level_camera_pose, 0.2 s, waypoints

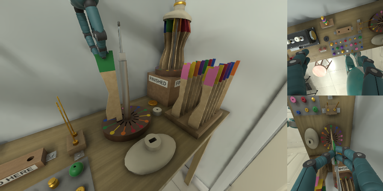R -113 12 278, 7 98 18, -59 -10 80, 0, tips 0 -8 145, 12 7 146, -12 7 146. L -380 -72 24, 0 100 1, 95 0 33, 126, tips 0 75 145, 12 -74 147, -12 -74 147. Base. Head -19 27. Camera 1054, 0 45 89, 100 0 0
R472503320507598518441490580000t500500500i500500500m500500500 L405482256500600501595500533126t500500500i500500500m500500500 B500500500 E500500

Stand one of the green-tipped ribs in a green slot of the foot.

R472504320507598518441489580000t500519489i500486493m500486493 E500499
